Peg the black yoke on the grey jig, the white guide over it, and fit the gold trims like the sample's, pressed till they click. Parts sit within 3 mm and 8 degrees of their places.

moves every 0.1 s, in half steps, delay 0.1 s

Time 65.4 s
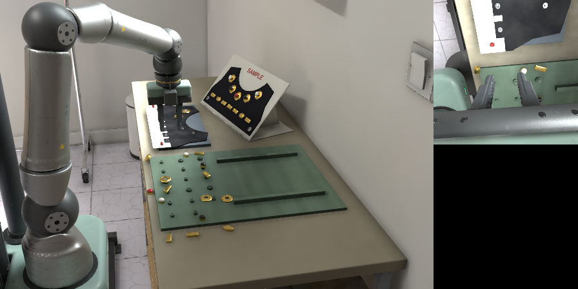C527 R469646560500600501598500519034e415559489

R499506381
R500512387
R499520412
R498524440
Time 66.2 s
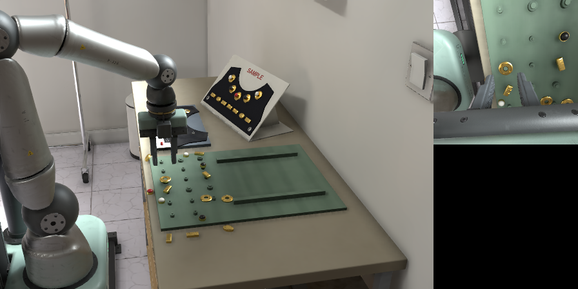C527 R469651529500600500598500519034e400559481

R500506500
R500530500
R500554500
R500552500
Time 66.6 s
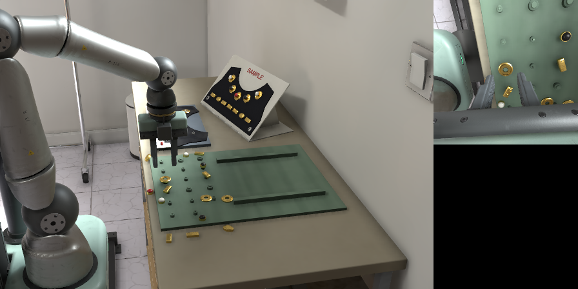C527 R469655529500600500598500519034e403559482

R500538500
R500520500
hold
hold
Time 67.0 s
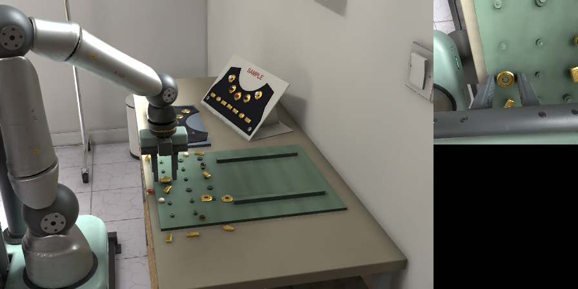C527 R469663529500600500598500519034e405559483

R500500500500500500466
hold
hold
hold
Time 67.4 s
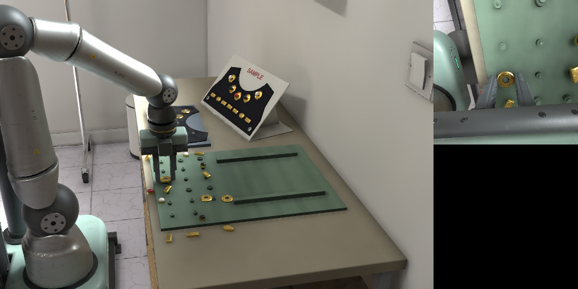C527 R469663529500600500598500519026e405559483

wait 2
R501476506
R500452518
R501450554
R503462591
